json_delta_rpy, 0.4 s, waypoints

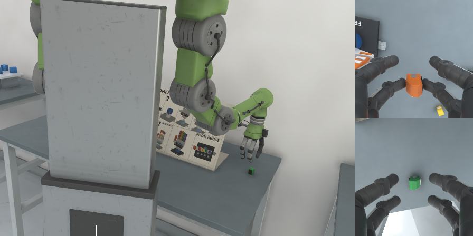R 432 -466 843, 0 0 -100, 82 -58 0, 42, tips 19 -29 146, 18 29 147, -18 28 147, -18 -29 147. L 521 228 911, 0 1 -100, 23 97 1, 42, tips 18 29 146, 18 -29 146, -18 -18 144, -18 18 144. Base. Camera -805 -215 1442, 93 6 -35, 9 -99 9

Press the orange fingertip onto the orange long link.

{"right": {"position": {"x": -0.1, "y": 0.1, "z": 0.1}, "thumb": {"thumb_x": 0.0, "thumb_y": 0.3, "thumb_z": 0.0}, "index": {"index_x": 0.0, "index_y": -0.1, "index_z": 0.0}, "middle": {"middle_x": 0.0, "middle_y": -0.3, "middle_z": -0.1}, "ring": {"ring_x": 0.0, "ring_y": -0.2, "ring_z": 0.1}}, "left": {"position": {"x": -5.4, "y": -26.6, "z": 26.1}, "rotation": {"roll": -0.1, "pitch": 0.5, "yaw": -41.9}, "grip": 0.34, "thumb": {"thumb_x": 0.0, "thumb_y": 0.5, "thumb_z": 0.0}, "index": {"index_x": 0.0, "index_y": -0.1, "index_z": 0.0}, "middle": {"middle_x": 0.0, "middle_y": 19.5, "middle_z": -8.7}, "ring": {"ring_x": 0.0, "ring_y": -19.6, "ring_z": -8.7}}}
